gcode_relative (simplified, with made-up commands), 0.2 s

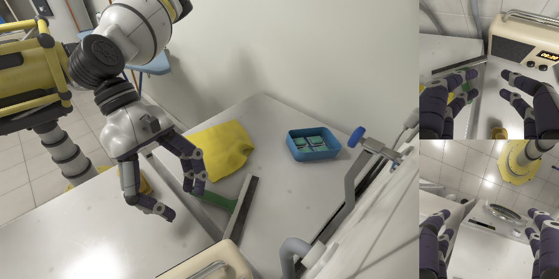R 568 -162 965, 0 0 -100, -48 88 0, 202, tips 30 -117 235, 29 116 235, -29 116 235, -29 -116 235. L 918 357 958, 60 12 -79, 22 -98 2, 60, tips 29 43 234, 29 -43 234, -29 -43 234, -29 42 234. Camera 1188 292 1396, -62 37 -69, 54 84 -4

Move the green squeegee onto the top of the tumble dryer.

T2 G91 G1 X13.9 Y42.1 Z0.5 A-0.4 B0.6 C7.1 S60.3
